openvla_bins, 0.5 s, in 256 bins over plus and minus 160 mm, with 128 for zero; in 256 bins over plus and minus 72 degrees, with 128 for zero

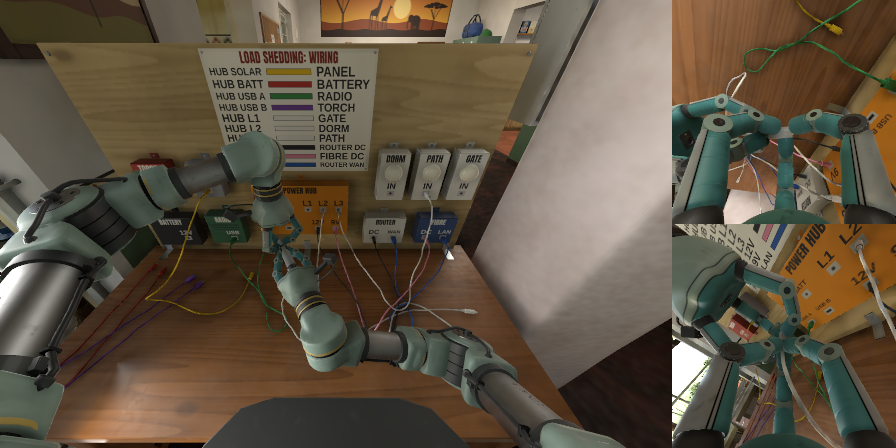R -128 67 555, -46 -59 66, 11 70 70, 1, tips 0 -10 144, 6 3 144, -7 4 144. L -146 56 578, 0 79 61, -75 -41 52, 12, tips 0 14 131, 11 -6 131, -13 -5 131. Base. Head 0 36. Camera 609, 0 -81 -59

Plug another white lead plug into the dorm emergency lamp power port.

128 128 128 128 128 128 0 128 128 128 128 128 128 128 128 128 128 128 128 128 128 128 38 128 135 130 135 126 129 120 124 132 128 128 128 128 128
